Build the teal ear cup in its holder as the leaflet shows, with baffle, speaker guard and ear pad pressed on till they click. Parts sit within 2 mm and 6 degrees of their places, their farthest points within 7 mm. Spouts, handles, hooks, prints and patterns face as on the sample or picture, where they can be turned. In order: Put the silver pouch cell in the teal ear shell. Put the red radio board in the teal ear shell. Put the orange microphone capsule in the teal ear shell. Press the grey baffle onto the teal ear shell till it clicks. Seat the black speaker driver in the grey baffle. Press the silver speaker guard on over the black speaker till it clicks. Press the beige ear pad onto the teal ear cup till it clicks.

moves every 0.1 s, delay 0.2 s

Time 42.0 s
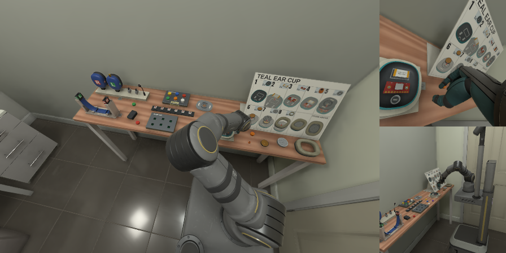C556 R566658351500600500580500560010t512523604i513555606m505537563e501571285

R522504488500524500500
R522505488500524500500
R521507489500522500500
R518507490499520500500
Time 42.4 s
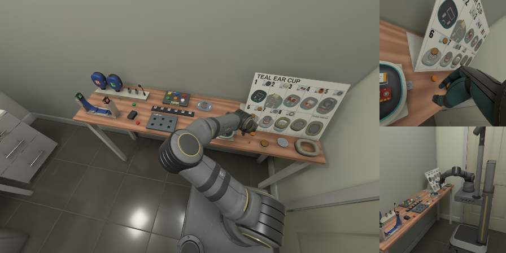C556 R571656345500600500593500536010t512523604i513555606m505537563e492579287

R515506492499516500500
R511505494500512500500
R507503496500508500500
hold
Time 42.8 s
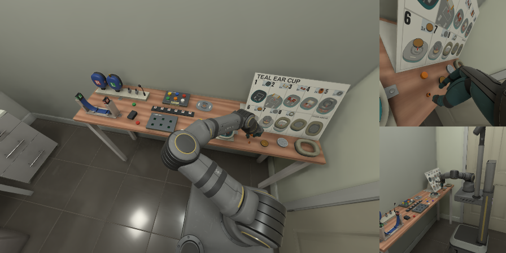C556 R577658342500600500599500514010t512523604i513555606m505537563e492587291

hold
hold
hold
hold
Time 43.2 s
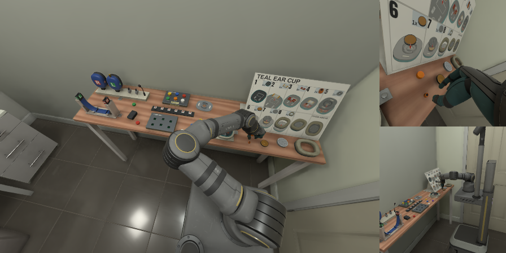C556 R578659341500600500600500507010t512523604i513555606m505537563e492589292

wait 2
R501509501
R502518502
R502527502
R502530501
R501527500
R501520500e500512504
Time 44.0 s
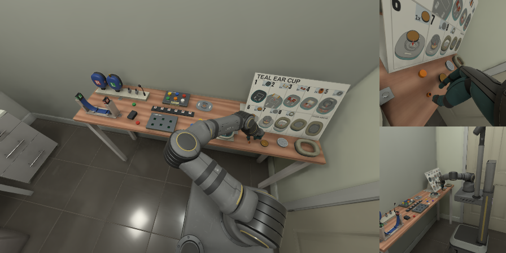C556 R578663341500600499600500507010t512523604i513555606m505537563e493590294

R501512500e501508503
hold
hold
hold
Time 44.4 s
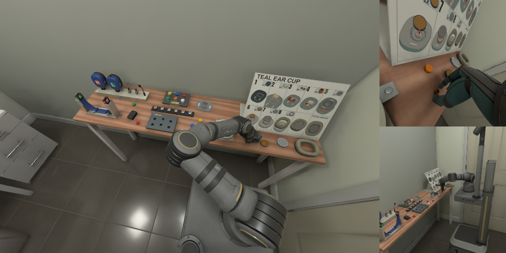C556 R579671341500600500600500507010t512523604i513555606m505537563e493594296

hold
Rt500504500i500494500
hold
Rt500504500i500493500
Rt500504500i501493500
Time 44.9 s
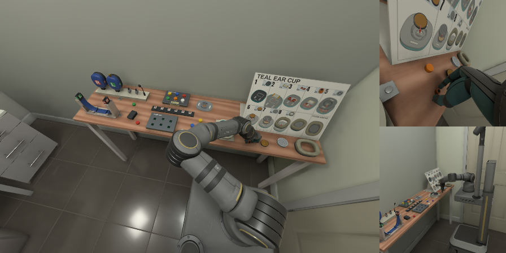C556 R579671341500600500600500507008t512524604i513553606m505537563e494594296

Rt500504500i501493499
Rt500501500
Rt501504499i501494498m500500499
Rt501507498i501494498m500500497
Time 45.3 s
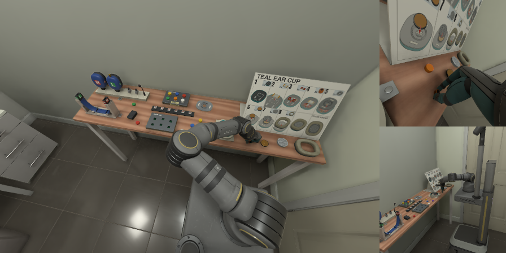C556 R579671341500600500600500507002t512527605i514547606m505537563e494594296

R500497500t501509498i501494498
R500491500m500500497
R498483501501500500500t501507498i501493498m500500497
R492474503501501500500
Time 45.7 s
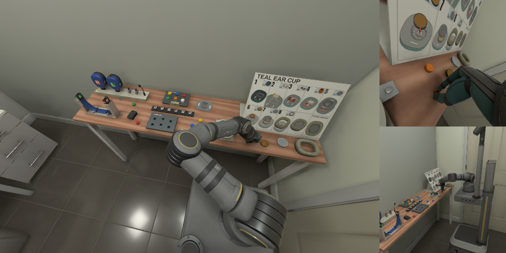C556 R579671341500600500600500507002t513527605i514546606m505537560e493594296

R482468507500503500500
R469465511500505500500m500500498
R457469515500506500500
R448477518500506500500e482513476
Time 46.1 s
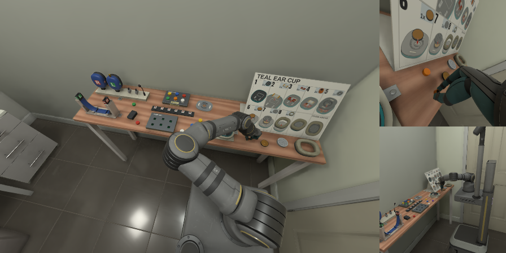C556 R575663343500600500600500505001t513528605i514547606m505537557e492592293

R444488519500506500500
R445497518499506500500
R453504516499506500500
R464507512
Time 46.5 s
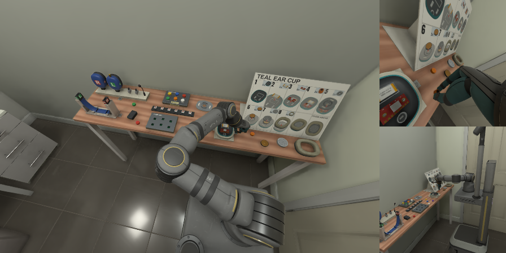C556 R558656349500600501600500498001t513528605i514546606m505537556e486595285

R477507508500503500500
R488504504
hold
hold
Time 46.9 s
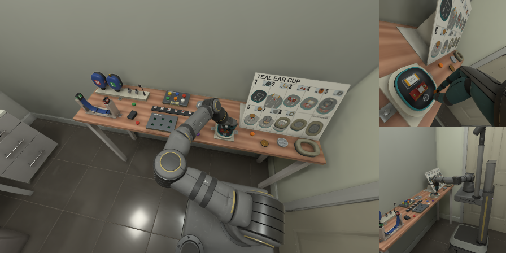C556 R547658352501600500600499493001t513528605i514546606m505537556e484598283

hold
hold
R501500500
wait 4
R502507500500500501500
R503515500
R503520500
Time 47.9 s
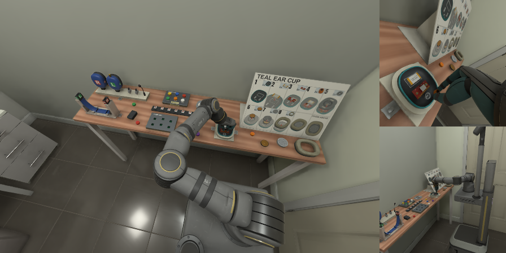C556 R546658353501600500600499493001t513528605i514546606m505537556e484599283

R502519500
R502516500
R501513500
R501511500
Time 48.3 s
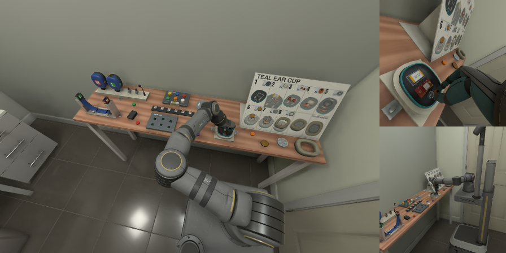C556 R546662353500600500600500493001t513528605i514546606m505537556e484600283

R501509500
R501506500
Re500504500
hold
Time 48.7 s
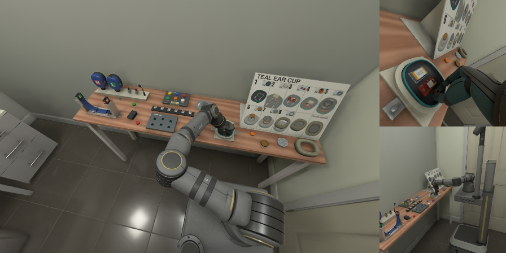C556 R546667353500600500600500493001t513528605i514546606m505537556e485602284

hold
hold
hold
Rt501505499i500495498
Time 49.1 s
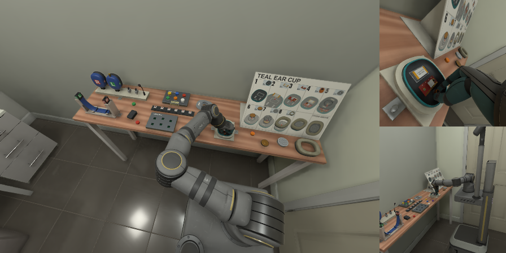C556 R548670354500600500600500493001t513528605i514547606m505537556e487605285

R501499500t500502500i500498500
Rt500499500i500501500
Rt500499500i500501500
Rt500498500i500502500
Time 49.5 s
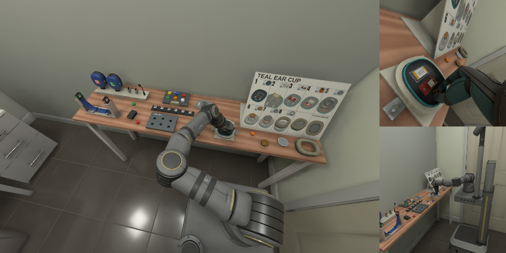C556 R548670354500600500600500493002t513527605i513547606m505537556e487605285

Rt500498500i500503500
Rt500495499i499506499m500500501
Rt500497499i499506499m500499503
Rt500499500m500500504
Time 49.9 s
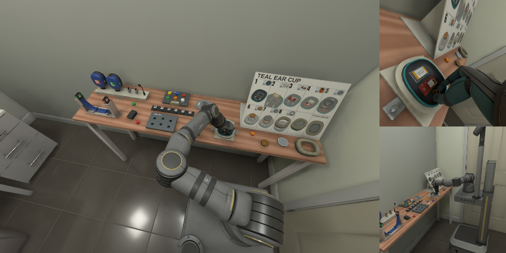C556 R548670354500600500600500493005t512525605i513549606m505537556e487605285

Rt500502500i500502500m500500504
R501497500m500501503
R501491500i500499500m500500502
R499482503500498500500m500500502
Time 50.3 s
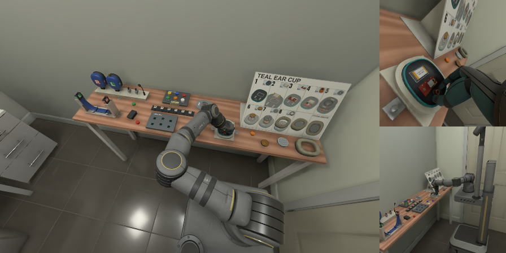C556 R548670354500600500600500493009t512524604i513554605m506536560e487605285

R497475508500493500500
R495471514500488500500
R492470520500482500500e500485497
R490472525500479500500e501486499
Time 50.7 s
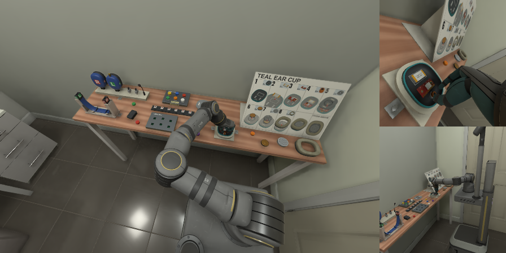C556 R548665355500600500600500496008t512525604i513554605m506536562e487603285

R488477528500477500500
R487483531500476500500
R486489533500476500500
R485494535500476500500
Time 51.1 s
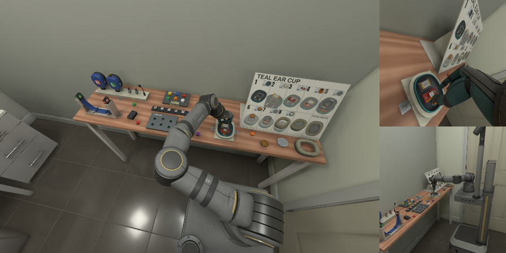C556 R542653362500600500598500520008t512525604i513553605m506536562e485595283

R484497537500476501500
R484499538500476501500
R484499538501476501500
R484500537501477500500
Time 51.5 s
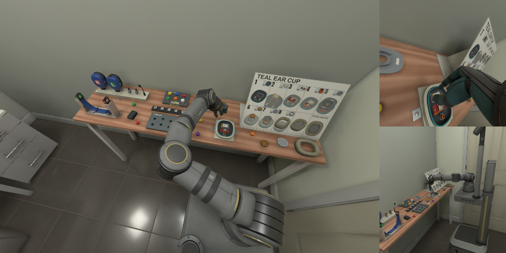C556 R537651373500600499589500546008t512525604i513553605m506536562e487592286

R484500537501477500500e513497517
R484501537501476500500e515497519
R484503537500476501500e517498520
R485506536500476501500
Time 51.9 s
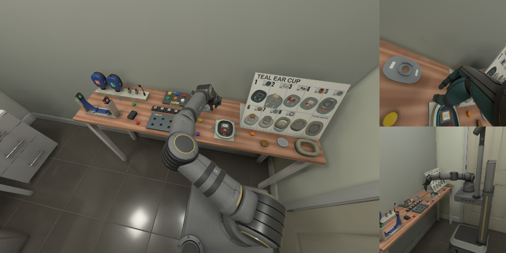C556 R532652385500600499574500567008t512525604i513553605m506536562e491590291

R485509536501476501500
R486511534501477500500
R486511532501478500500
R489510528501481500500
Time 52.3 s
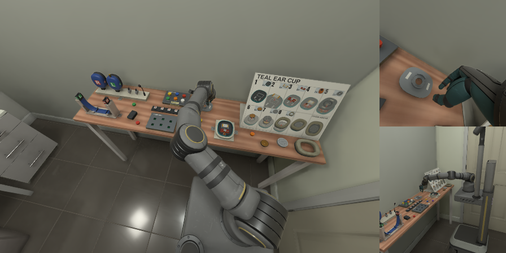C556 R526654397500600499553501585008t512525604i513553605m506536562e497590298

R491508522501485501500
R494506514500490501500
R497503508
hold
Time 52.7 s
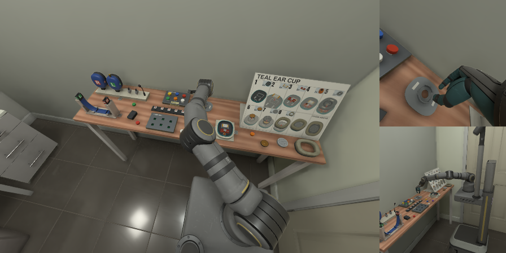C556 R522657406500600500534500594008t512525604i513553605m506536562e504591305

hold
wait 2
Ri500502500
Rt500492502i499510502
Rt500480502i499523501
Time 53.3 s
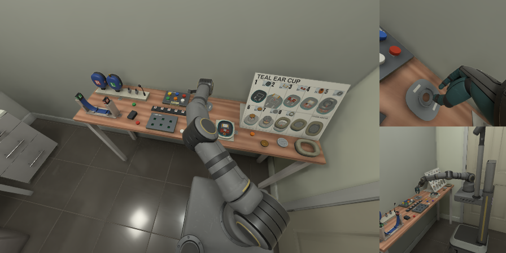C556 R522658408500600499531501595008t512525604i513553605m506536562e506592306

Rt501470500i500531499
Rt501471498i501526497
hold
hold
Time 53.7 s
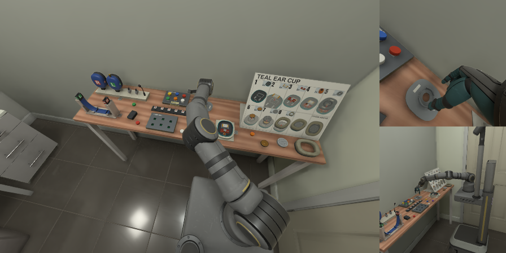C556 R522658408500600499531501595042t513503606i512579606m506536562e506592306

hold
hold
R501501499501499500500t500505501i500495501
R501503499501498500500t500509499i500490497
R501504499501496500500t500513495i500489495
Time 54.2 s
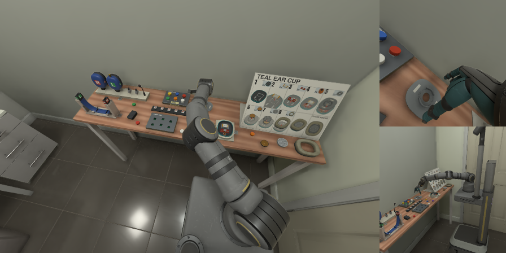C556 R522658408500600499531501595060t513490603i513589604m506536562e506592306

R501505500500496500500t500513489i500490490
R501505500500496500500t500515496i500491500m500500499
R501504500500496500500t500499500i500500498m499500500
R501504499500496500500t500499497i500499496
